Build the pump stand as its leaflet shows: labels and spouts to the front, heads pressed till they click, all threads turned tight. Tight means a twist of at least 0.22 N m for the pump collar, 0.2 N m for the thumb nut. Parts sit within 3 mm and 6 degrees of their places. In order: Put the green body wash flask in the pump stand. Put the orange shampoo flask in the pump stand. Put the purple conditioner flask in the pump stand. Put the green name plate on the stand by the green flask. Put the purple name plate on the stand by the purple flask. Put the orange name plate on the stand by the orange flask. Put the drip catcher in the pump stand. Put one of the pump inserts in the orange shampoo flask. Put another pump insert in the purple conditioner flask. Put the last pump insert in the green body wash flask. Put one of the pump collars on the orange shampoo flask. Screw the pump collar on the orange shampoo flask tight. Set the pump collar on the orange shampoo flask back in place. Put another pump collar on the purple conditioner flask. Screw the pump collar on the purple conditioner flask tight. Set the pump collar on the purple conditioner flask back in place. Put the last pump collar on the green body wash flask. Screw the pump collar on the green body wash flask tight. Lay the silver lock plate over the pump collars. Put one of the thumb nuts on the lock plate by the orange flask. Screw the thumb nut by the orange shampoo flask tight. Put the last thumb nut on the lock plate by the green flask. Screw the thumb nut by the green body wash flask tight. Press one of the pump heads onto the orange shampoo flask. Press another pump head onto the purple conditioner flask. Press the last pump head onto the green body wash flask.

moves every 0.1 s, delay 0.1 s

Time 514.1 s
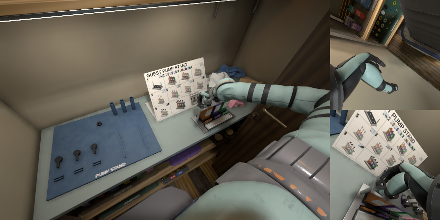C548 R551626375500600500463500593023t517522604i521556605m505558605e611555306 L427718190505585447541450424039t513496604i512425605m506464562e464614159 E469546

R500499501500460500500m500503500
R500497502501460500500e500520498
R500497501501460500500m500500499
R499498499500460501500m500499500
R498498500500463501500
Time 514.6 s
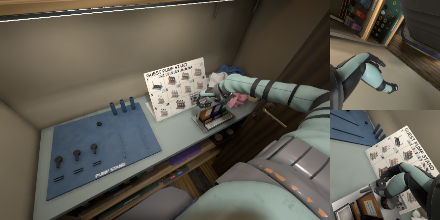C548 R552626375501600500410500544028t517519604i521559605m505561604e608565307 L427718190505585447541450424039t513496604i512425605m506464562e464614159 E469546

R498498500500477501500m500499500
R498498500t499499500i500501500
Rt498499500i499502500
Rt497499500m500501500
Rt497502500i499496500m500498500
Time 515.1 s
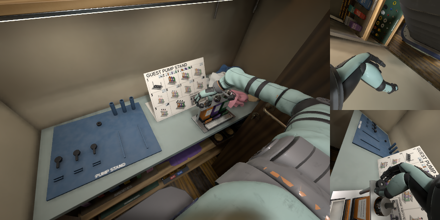C548 R551626375499600500402499518029t516518604i520559605m505560605e606568309 L427718190505585447541450424039t513496604i512425605m506464562e464614159 E469546

Rt498504500i500495500m500496500
R499499500500501499500i500495500m500496501
R499499500500502499500t499504501i500499500m500496501
Rt499498500m500496500
R499499499500501500500t500505499i499496499m500497499
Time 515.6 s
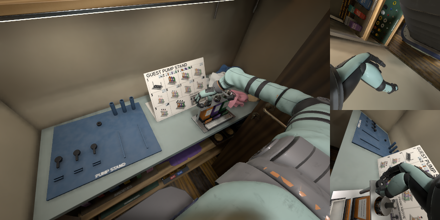C548 R551626375500600500402500519023t513521605i520557606m505556606e606568309 L427718190505585447541450424039t513496604i512425605m506464562e464614159 E469546

R499499499500501500500t501518494i499489497m500492496
R500499500500502500500t502523492i498488496m500490495
R500498500500503500500
R499498499500505500500t502522493i498487496m499489496
R499498500500510500500t502524491i498486495m499487495
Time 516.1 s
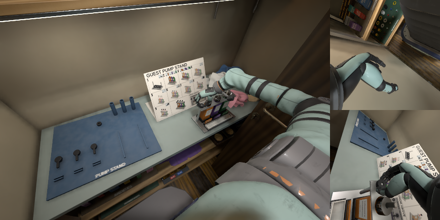C548 R551626375500600500403500523019t513523604i520555605m505555605e607567309 L427718190505585447541450424039t513496604i512425605m506464562e464614159 E469546

R500498500500519500500t503526490i498485496
R500498500500524500500t503528488i498485495m500486494
R499498500500516500500t505529487i497484494m500485493
hold
Rt508529488
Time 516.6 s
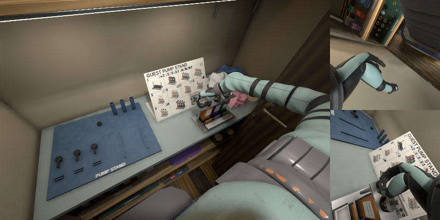C548 R551626375500600500413500550018t509524604i521553605m506555605e610562307 L427718190505585447541450424039t513496604i512425605m506464562e464614159 E469546

hold
R500498500501502500500
R500498500500510500500t509530487
R500498501500516500500
R500498501500511500500
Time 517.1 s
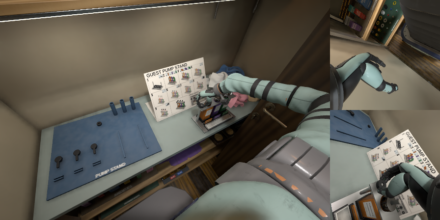C548 R551626375499600500418499558018t509524604i520553605m506555605e610558306 L427718190505585447541450424039t513496604i512425605m506464562e465614159 E469546

Rt512530487m498484493
hold
hold
R500498501500510499500
R500498501500517499500t513530486
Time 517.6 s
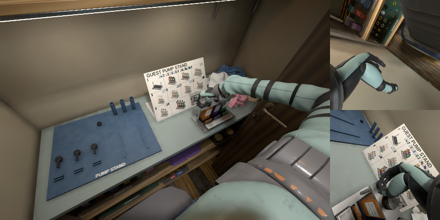C548 R551626375499600500423499564018t508524604i520553605m504555605e610556307 L427718190505585447541450424039t513496604i512425605m506464562e464614159 E469546

R500498501500512500500
R501498501500505500500
Rt515530486
hold
Rt512523491i498488496m500488495
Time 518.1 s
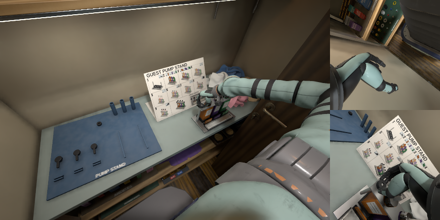C548 R551626375499600500432500574018t509524604i520553605m504555605e610554307 L427718190505585447541450424039t513496604i512425605m506464562e465614159 E469546

Rt504508498i499496499m500496499
R501499501500502500500t499500500i500501500m500501500
Rt499499500i499501500m500501500
Rt500499500i499502500m500502500
R500499500t500498500i499502500m500502500
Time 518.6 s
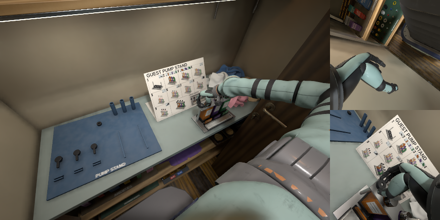C548 R551626375499600500433499575022t508522604i521556606m504557606e610553307 L427718190505585447541450424039t513496604i512425605m506464562e465614159 E469546

R499497500t501494500i500505500m500505500
R499490499t502494500i500506499
R498483499t503496501m501503500
R493481497i499502500
R485484493500501500500t502500500
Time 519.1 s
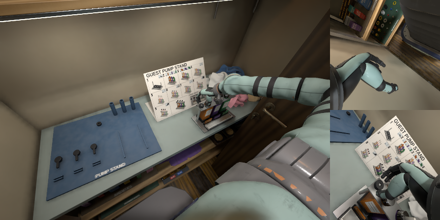C548 R551622375499600500434499575034t511516604i520562605m505562606e610548307 L427718190505585447541450424039t513496604i512425605m506464562e464614159 E469546

R473490488500502500500
R463496484500502500500t501501500
R456499481500502500500
R453499479500503500500
R452498478500503500500
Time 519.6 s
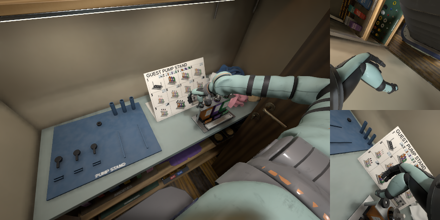C548 R533619367500600500437500577033t512516605i520562605m505562606e607557311 L427718190505585447541450424039t513496604i512425605m506464562e464614159 E469546

R452498478500502500500
R453498479500502500500
R455498480500502500500
R464498484500502500500
R475499488
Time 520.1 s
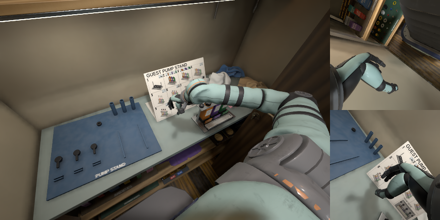C548 R509618355500600501440500580033t512517605i520562605m505562606e594573320 L427718190505585447541450424039t513496604i512425605m506464562e465614159 E469546

R486499493
hold
hold
hold
hold
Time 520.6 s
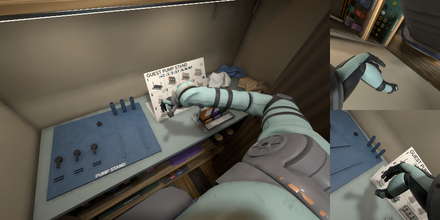C548 R504618353500600501441500581033t512517605i520562605m505562606e591576321 L427718190505585447541450424039t513496604i512425605m506464562e465614159 E469546

hold
R500499500
hold
R500499500
hold
R499499500
B500500501
B500500511
B499500528
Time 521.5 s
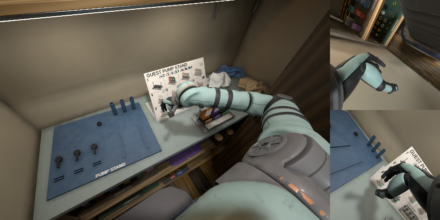C548 R504619354500600501441500581033t512517605i520562605m505562606e590576322 L427718190505585447541450424039t513496604i512425605m506464562e465614158 E469546

B499500544
B499499554
B499499555
B499500546
B499500530
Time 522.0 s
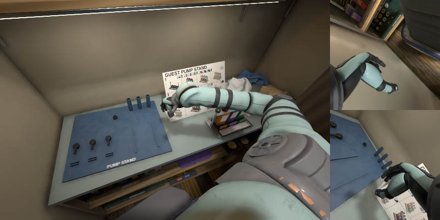C548 R504619353500600501441500581033t512517605i520562605m505562606e590576323 L427718190505585447541450424039t513496604i512425605m506464562e465614158 E469546

hold
hold
hold
hold
hold
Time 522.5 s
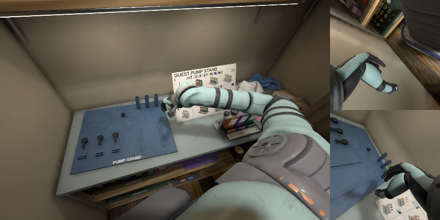C548 R504619353500600501441500581033t512517605i520562605m505562606e591576321 L427718190505585447541450424039t513496604i512425605m506464562e465614159 E469546

hold
R499502500 L500502499
R499509500e500507502 L500509499e499509500
R500517499e501513504 L500517499e498517499
R500524500e501519504 L500523499e498522500
R499526501e500521503 L500525500e496522503
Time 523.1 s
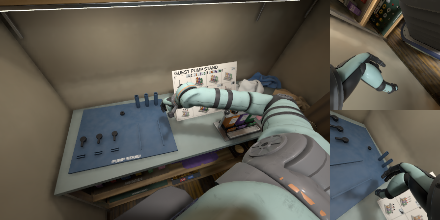C548 R505620352500600501441500581033t512517605i520562605m505562606e592576321 L428718188505585447541450424039t513496604i512425605m506464562e464614158 E469546

R499522500e500519503 L500522500e497520502
R500519499e500518504 L500519499e498519501
R500517499e500517504 L499518500500500500500e498519501
R499516499e500516504 L499518500e498518501
R499512500e501512505 L499514501e500516499
